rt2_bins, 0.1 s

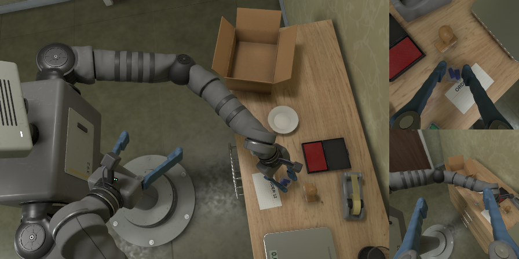R 343 -62 505, 37 73 -57, 92 -39 9, 124. L 690 -93 57, 35 -36 -86, -71 -70 0, 35. Camera 534 -283 1239, -11 32 -94, 99 -5 -14

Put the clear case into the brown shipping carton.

0 128 128 128 128 128 128 0 127 129 131 128 128 128 204
